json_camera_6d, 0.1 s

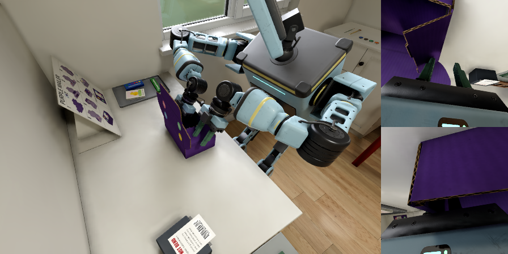R -76 -29 954, -51 74 44, 48 67 -57, 21. L 36 44 754, -46 78 41, 50 62 -61, 46. Base. Camera 1512, -1 -69 -72
{"right": {"position": [-0.076, -0.029, 0.954], "rotation": [0.715, 0.073, 0.696, 0.483, 0.668, -0.566], "gripper": 0.021}, "left": {"position": [0.036, 0.044, 0.754], "rotation": [0.730, 0.075, 0.679, 0.502, 0.616, -0.608], "gripper": 0.046}, "base": [0.000, 0.000, 0.000]}

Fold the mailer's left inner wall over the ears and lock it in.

{"right": {"position": [-0.077, -0.025, 0.958], "rotation": [0.708, 0.081, 0.702, 0.484, 0.669, -0.565], "gripper": 0.020}, "left": {"position": [0.026, 0.052, 0.786], "rotation": [0.720, 0.093, 0.688, 0.499, 0.619, -0.606], "gripper": 0.046}, "base": [0.000, 0.000, 0.000]}
